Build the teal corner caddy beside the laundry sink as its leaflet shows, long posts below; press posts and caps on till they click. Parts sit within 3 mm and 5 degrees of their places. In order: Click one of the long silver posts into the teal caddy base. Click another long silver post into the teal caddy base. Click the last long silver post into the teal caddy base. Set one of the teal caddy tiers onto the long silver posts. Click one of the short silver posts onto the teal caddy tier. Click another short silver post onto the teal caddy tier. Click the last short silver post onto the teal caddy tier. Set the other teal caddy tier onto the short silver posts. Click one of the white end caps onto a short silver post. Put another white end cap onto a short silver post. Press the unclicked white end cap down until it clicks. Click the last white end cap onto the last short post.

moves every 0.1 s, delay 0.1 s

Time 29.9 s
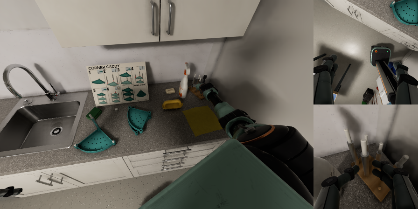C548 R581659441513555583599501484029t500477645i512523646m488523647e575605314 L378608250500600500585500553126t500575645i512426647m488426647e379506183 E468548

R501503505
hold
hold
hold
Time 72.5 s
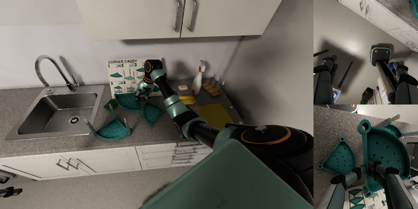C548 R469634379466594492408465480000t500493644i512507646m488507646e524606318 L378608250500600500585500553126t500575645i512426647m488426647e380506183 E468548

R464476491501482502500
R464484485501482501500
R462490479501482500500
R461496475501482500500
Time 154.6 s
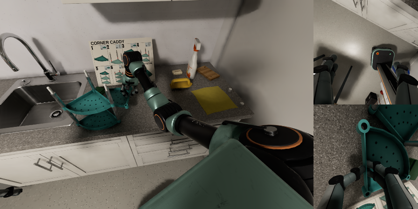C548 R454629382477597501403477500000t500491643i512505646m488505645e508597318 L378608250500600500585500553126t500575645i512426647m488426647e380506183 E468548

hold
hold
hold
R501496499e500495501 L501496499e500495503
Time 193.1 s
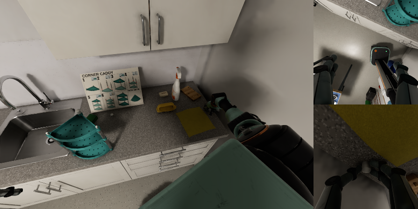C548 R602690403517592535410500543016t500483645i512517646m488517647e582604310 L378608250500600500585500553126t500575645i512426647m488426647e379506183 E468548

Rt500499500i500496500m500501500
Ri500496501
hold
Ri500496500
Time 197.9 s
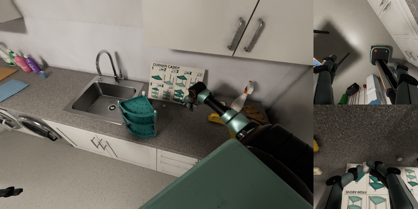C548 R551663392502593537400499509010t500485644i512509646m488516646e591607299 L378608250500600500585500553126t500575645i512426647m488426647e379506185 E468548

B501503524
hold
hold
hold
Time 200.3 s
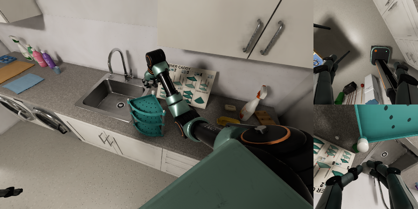C548 R482621395486592535405498468010t500485645i512509646m488515646e526609316 L378608250500600500585500553126t500575645i512426647m488426647e380506183 E468548

R462487468499491501500
R464489466499491501500
R464490465499491501500
R467494466498491500500
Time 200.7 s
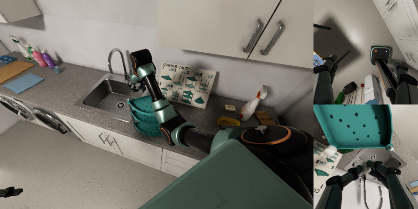C548 R465616380480593532410496456010t500485645i512509646m488515646e511609307 L378608250500600500585500553126t500575645i512426647m488426647e380506183 E468548

R472499470498491500500
R483508480499493501500
R493515490499495501500
R500511497
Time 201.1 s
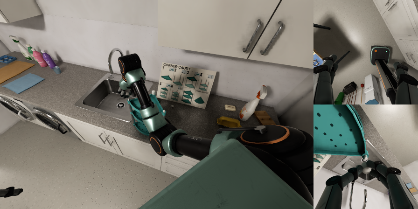C548 R457618371477593528415495447010t500485645i512509646m488515646e505610301 L378609250500600500585500553126t500575645i512426647m488426647e380506183 E468548

R502503500
hold
hold
hold
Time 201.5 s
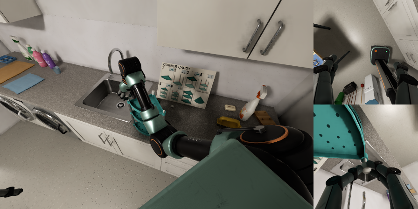C548 R456620371476593527416494446010t500485645i512509646m488515646e505611299 L378608250500600500585500553126t500575645i512426647m488426647e379506183 E468548

R504500499501500502500
R506501499501500504500
R505503499
R503504500
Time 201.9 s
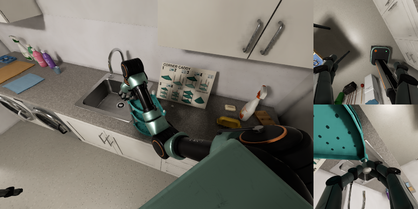C548 R457621371473592528416492446010t500485645i512509646m488515646e507613299 L378608250500600500585500553126t500575645i512426647m488426647e380506183 E468548

R502505500
R501505499
R501505499
R501506500t500518492i500485492m500482492
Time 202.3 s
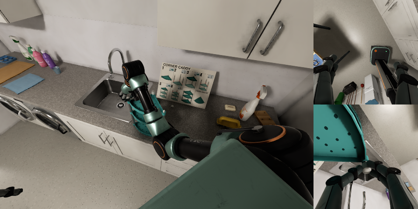C548 R457623371473592528416492446010t500485645i512509646m488515646e508614299 L378608250500600500585500553126t500575645i512426647m488426647e380506183 E468548

R502505500t500515493i500487493m500484493
R502504500
R502505500t500517493i500486494m500483493
R502507499t500520491i500484492m500481492
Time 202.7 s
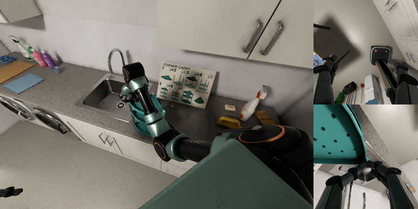C548 R457625371473592529416492446010t500485644i512509646m488515645e508615298 L378608250500600500585500553126t500575645i512426647m488426647e379506183 E468548

R502508499t500522489i500482491m500479490
R502510500t500523489i500481491m500478490
R502513501
R502515500t500523489
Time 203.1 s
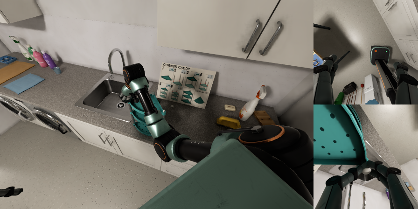C548 R457626372472591529416492446009t500485644i512509645m488515645e508615298 L378609250500600500585500553126t500575645i512426647m488426647e379506184 E468548

R501500501500500500500t500525487m500481492
R502500501499500499500
hold
hold
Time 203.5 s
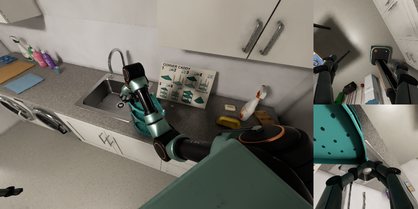C548 R457625372472592529416492446009t500486644i512509646m488516646e508615298 L378609250500600500585500553126t500575645i512426647m488426647e380506184 E468548

hold
hold
hold
R502501500499500499500t500515493i500488494m500487495
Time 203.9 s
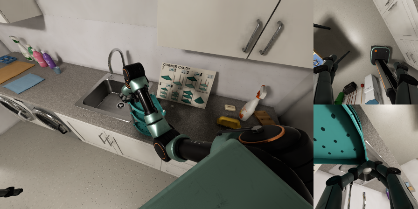C548 R457625371472592529416492446009t500486644i512509646m488516646e508615298 L378608250500600500585500553126t500575645i512426647m488426647e379506184 E468548

R502500500t500503499i500498499m500498499
Rt500499500i500501500m500501500
Rt500497500i500503500m500502500
Rt500496500i500503500m500503500
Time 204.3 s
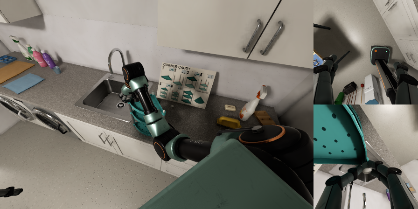C548 R457625371473592528416492446012t500484644i512511646m488518646e508614298 L378608250500600500585500553126t500575645i512426647m488426647e380506183 E468548

Rt500494500i500509500m500506500
Rt500491500i500512500m500508500
Rt500494501m500505501
Rm500501501
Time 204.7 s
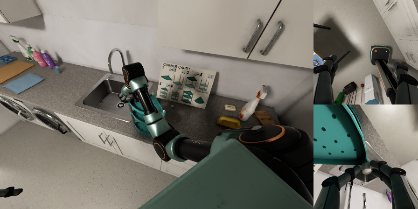C548 R457625371473592528416492446027t500477644i512519646m488524646e508615298 L378608250500600500585500553126t500575645i512426647m488426647e380506183 E468548

Ri500503501
R502494499m500499500
R502486499
R502481502
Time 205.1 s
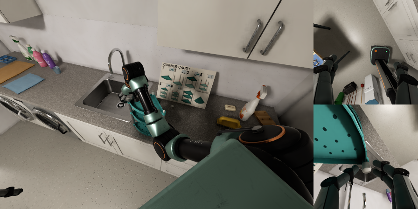C548 R457624371473592528416492446032t500475645i512524647m488524647e508614298 L378608250500600500585500553126t500575645i512426647m488426647e380506183 E468548

R503482507
R505487511
R506493513
R506498511
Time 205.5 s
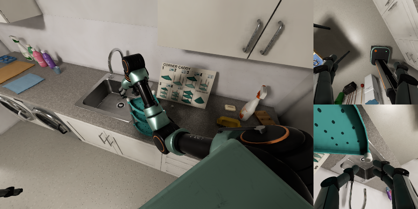C548 R458617374473592528416492446032t500475645i512524647m488524647e508611303 L378608250500600500585500553126t500575645i512426647m488426647e380506183 E468548

R504499505
hold
R501499499
hold
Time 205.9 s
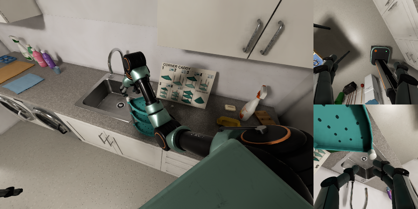C548 R459617376473592528416492446032t500475645i512524647m488524647e509610305 L378608250500600500585500553126t500575645i512426647m488426647e379506183 E468548

R501501499
R502503499
R502505499
R502505500
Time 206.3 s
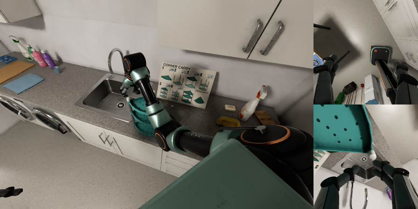C548 R459619376473592528416492446032t500475645i512524647m488524647e509610305 L378608250500600500585500553126t500575645i512426647m488426647e380506183 E468548

R501504500
R501504499
R502506499
R502508500
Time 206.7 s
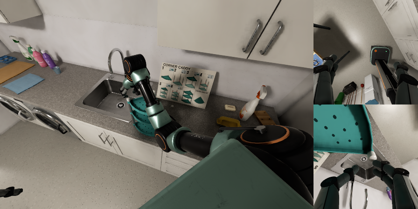C548 R459619377473592528416492446031t500475645i512523646m488524647e509611305 L378608250500600500585500553126t500575645i512426647m488426647e380506183 E468548

R502510500
R503511501
R503513501
R503515501i500502502
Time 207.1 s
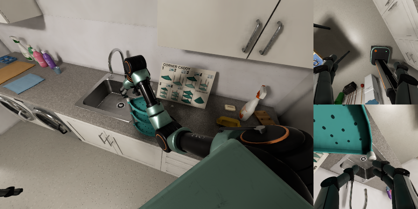C548 R458620377472592528416491446031t500475645i512523645m488524647e510611306 L378609250500600500585500553126t500575645i512426647m488426647e380506184 E468548

R504517501
R504518501
R501500502500500500500i500503504
Ri500504505
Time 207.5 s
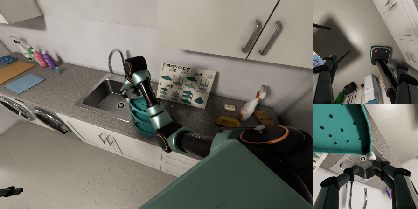C548 R458620378471591528416490446031t500475645i512522644m488524647e510612306 L378609251500600500585500553126t500575645i512426647m488426647e379506186 E468548

hold
Ri500499500
hold
Ri500497499
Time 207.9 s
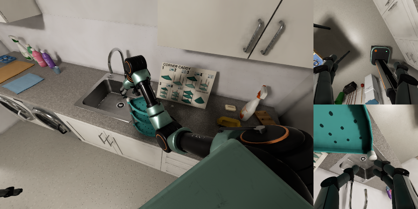C548 R458621377471591528417490446033t500475645i512527648m488524647e510611304 L378608250500600499585500553126t500575645i512426647m488426647e380506183 E468548

Ri500497499
hold
R502499501i500498499
R502490501
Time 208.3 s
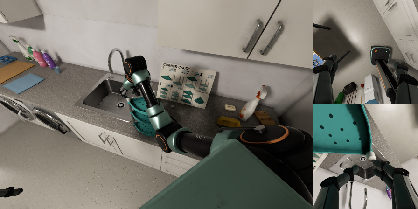C548 R458620377471591528416490446032t500475645i512525647m488524647e510611304 L378608250500600500585500553126t500575645i512426647m488426647e380506183 E468548

R504480502500501500500
R515486510500502499500
R528500520500503499500
R535513527500503500500
